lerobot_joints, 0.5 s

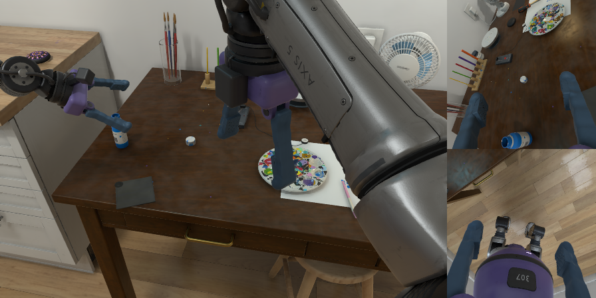R joints 105 -5 -71 70 -81 111 -101, 439 76 342, 0 0 -100, 0 -100 0, 100. L joints 38 122 -65 126 -46 1 -62, 408 506 201, 84 -12 -53, -36 -85 -38, 100. Torso joints 156. Camera 217 -199 628, 42 66 -62, 84 -55 -2
{"right_j1.pos": 105.0, "right_j2.pos": -5.0, "right_j3.pos": -71.4, "right_j4.pos": 70.3, "right_j5.pos": -81.0, "right_j6.pos": 110.9, "right_j7.pos": -100.6, "right_grip.pos": 100, "left_j1.pos": 38.5, "left_j2.pos": 122.3, "left_j3.pos": -64.8, "left_j4.pos": 126.4, "left_j5.pos": -46.1, "left_j6.pos": 1.2, "left_j7.pos": -61.5, "left_grip.pos": 100, "t1.pos": 156.3}

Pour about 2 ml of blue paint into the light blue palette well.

{"right_j1.pos": 104.9, "right_j2.pos": -4.9, "right_j3.pos": -71.4, "right_j4.pos": 70.4, "right_j5.pos": -81.0, "right_j6.pos": 110.9, "right_j7.pos": -100.6, "right_grip.pos": 100, "left_j1.pos": 47.7, "left_j2.pos": 124.5, "left_j3.pos": -82.8, "left_j4.pos": 126.2, "left_j5.pos": -47.7, "left_j6.pos": -17.3, "left_j7.pos": -40.1, "left_grip.pos": 100, "t1.pos": 157.1}
